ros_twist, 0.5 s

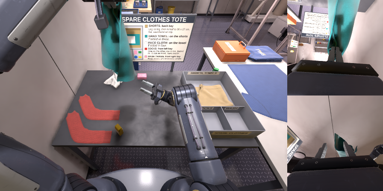R 611 4 235, 16 89 42, -99 17 0, 55. L 527 101 677, 85 0 -53, 0 100 0, 3. Base. Head 0 49. Camera 52 0 784, 66 0 -75, 0 -100 0

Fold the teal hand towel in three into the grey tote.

right_twist: {linear: {x: 0.001, y: 0.058, z: 0.022}, angular: {x: 0.18, y: -0.04, z: -0.07}}
right_gripper: {position: 0.055}
left_twist: {linear: {x: 0.000, y: 0.000, z: 0.000}, angular: {x: 0.00, y: 0.00, z: 0.00}}
left_gripper: {position: 0.001}
cmd_vel: {linear: {x: 0.000, y: 0.000}, angular: {z: 0.000}}
head: {pan: 0.00, tilt: 0.00}
